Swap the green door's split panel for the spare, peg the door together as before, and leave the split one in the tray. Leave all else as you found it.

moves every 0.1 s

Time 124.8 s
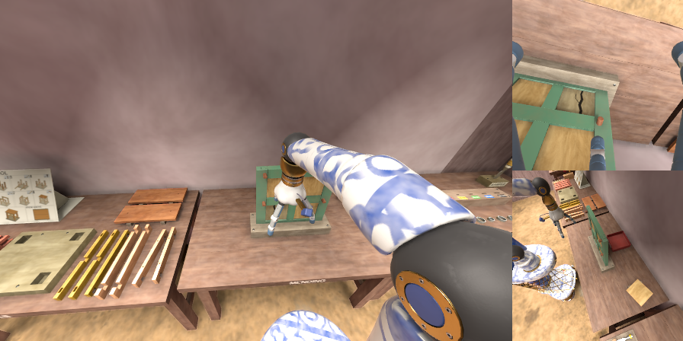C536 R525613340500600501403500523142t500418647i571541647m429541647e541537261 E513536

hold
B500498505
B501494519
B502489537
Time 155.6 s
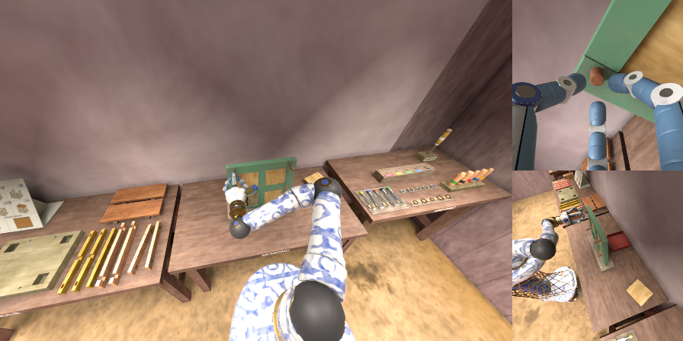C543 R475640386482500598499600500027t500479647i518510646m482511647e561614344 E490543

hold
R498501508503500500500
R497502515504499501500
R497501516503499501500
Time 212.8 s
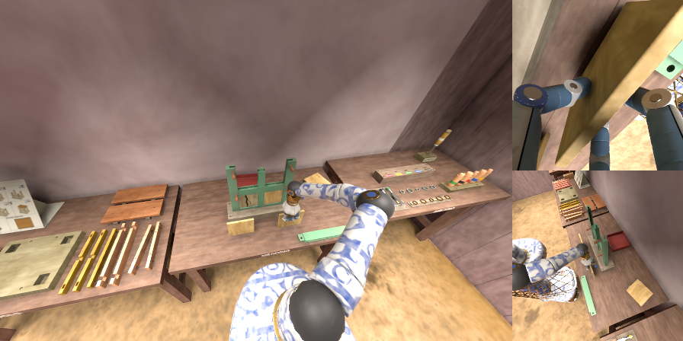C543 R547713380501600501519501402007t500484646i506507642m494507642e590609325 E490543

Rt500499500i501501500m499501500
Rt500500499
Rt500499499i501500499m499500499
Rt500498499
Ri501500500m499500500
hold
Rt500499501i504501502m496501502
R500500499t500498501i507502503m493502503
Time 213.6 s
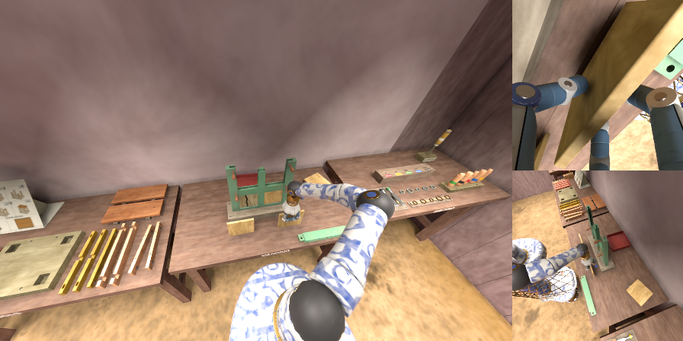C543 R547713380502600501519501402014t500481645i509509642m491509643e590609325 E490543

Ri508502503m492502503
Rt500498501i507501503m493502503
R500500499t500497501i507502502m494502502
hold
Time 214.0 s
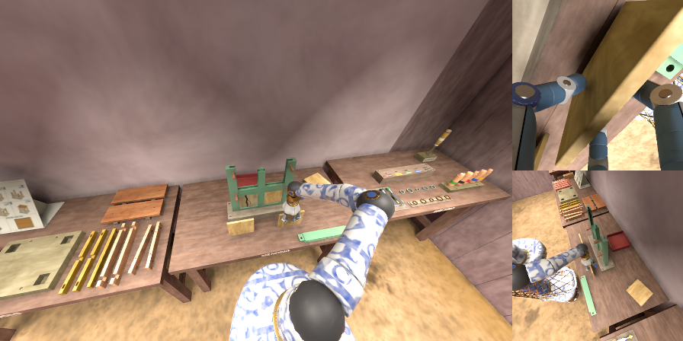C543 R547713380502600501519501402026t500478646i517511646m483511646e591609325 E490543

hold
R500499500m498500500
hold
Rm499500500
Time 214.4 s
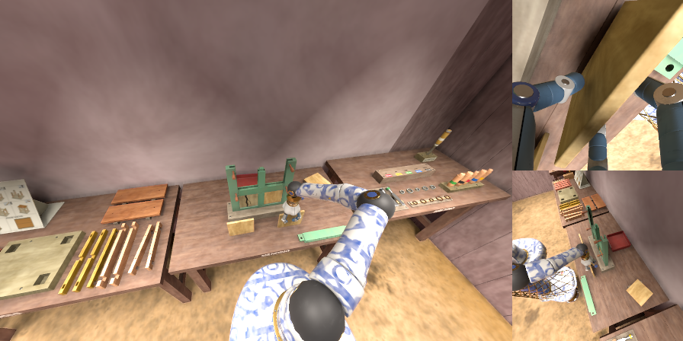C543 R547713380502600501519501402031t500477647i520512647m480512646e591609325 E490543

hold
Rt500497500i502501500m498502500
R500495499i503501500m497502500
R500488498t500497500
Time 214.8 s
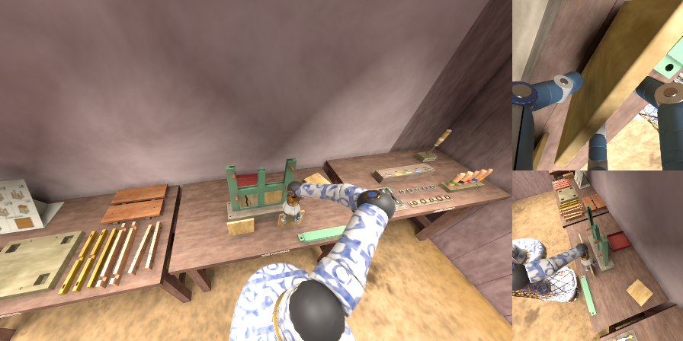C543 R547712380502600501519501402034t500475647i521513647m478513646e591608325 E490543

R501478499e503489495
R501470500e503483493
R500464500e503480492
R499462500
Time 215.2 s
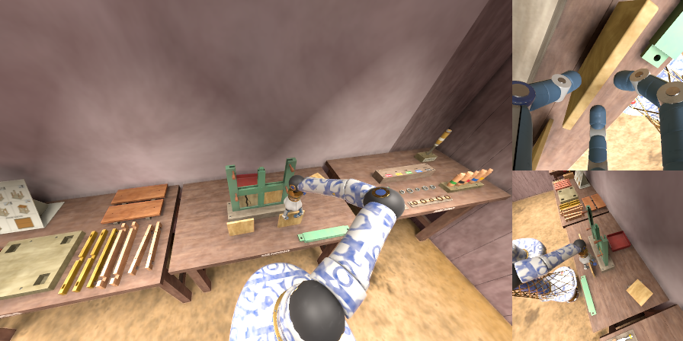C543 R547700379502600502519501402038t500473647i523513647m477514646e592601322 E490543

R495470500503501499500
R489479501508501498500
R483485502513502497500
R479488503516503497500t500497500i502501500m498501500
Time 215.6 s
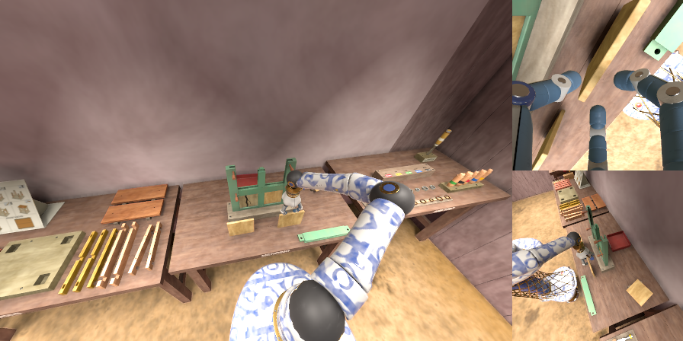C543 R543690380505599513518512402038t500473647i523513647m477514646e591592320 E490543

R477489503518503497500t500492500i507504500m493504500e491484501
R476489502519502496500t500487500i512507500m488507500e490488503
R476490502519502496500t500483500i515509500m485509500
R477491503519502497500t500482500i516510500m484509500
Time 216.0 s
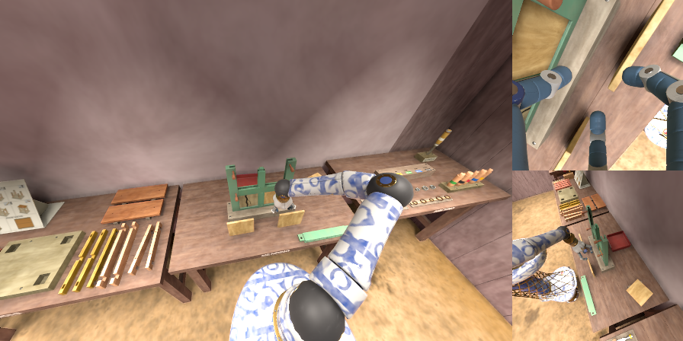C543 R533685382511592539515537408061t500461647i533519647m467519647e586586321 E490543

R479491503519502498500t500482500i517510500m483509500
R481492503519501499500t500482500i517510500m483509500
R482494503519500500500t500482500i517509500m483510500e495516512
R483496504520499501500t500482500i517509500m484510500
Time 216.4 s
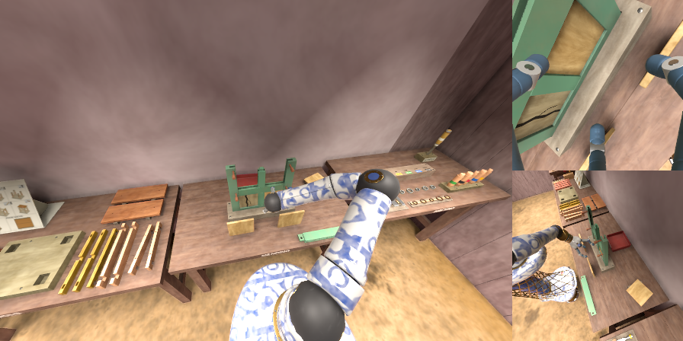C543 R524681384513577562515560422107t500438647i553531647m447530647e582588326 E490543

R486497504520499502500t500485500i516509499m484510499
R487498504519498503500t500489500i513508499m487508499
R490500503519497504500t500491499
R492501504519496505500
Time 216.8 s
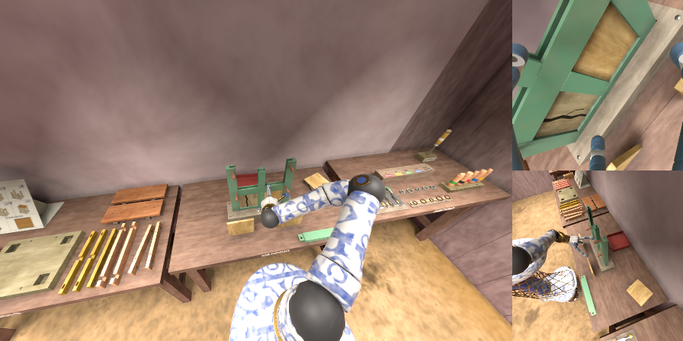C543 R519680386508557581514580442142t500421647i570541646m430541646e581598331 E490543

R493502504519495505500
R494502504518495505500t500499500
R494503504518495505500
R494503504519495506500
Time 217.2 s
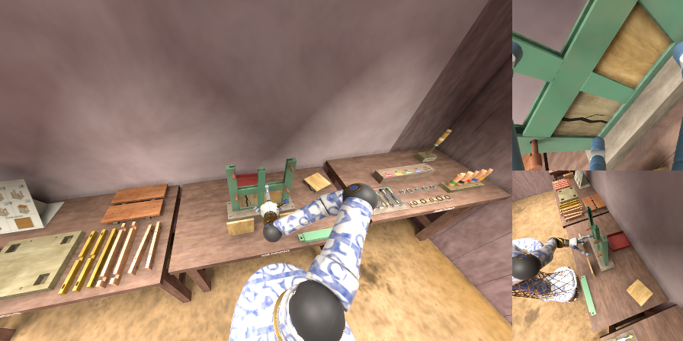C543 R516680388499534594510593466142t500418646i571541646m429541646e582610332 E490543

R494503504519495506500
R494503504518495505500
R494503504518495505500
R494502505518495505500
